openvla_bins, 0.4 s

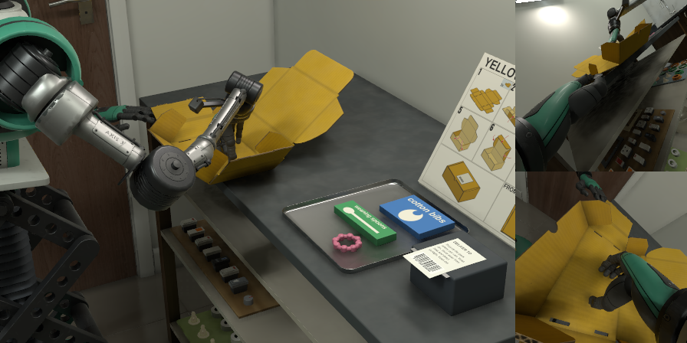R -70 -37 1944, 5 90 44, -36 -40 84, 54, tips 15 13 125, 21 83 125, 4 80 125, -13 82 122, -28 85 109. L -309 -72 2183, 66 73 14, -68 51 52, 37, tips 54 -90 71, 26 -138 103, 4 -146 109, -17 -140 103, -37 -122 88. Base. Camera 1679, -3 -89 -45

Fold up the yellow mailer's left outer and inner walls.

128 128 128 128 128 128 142 128 128 128 128 128 128 128 128 128 128 128 128 128 128 128 136 86 107 142 169 172 104 127 128 128 128 128 128 128 125 124 128 128 128 128 128 128 128 128 128
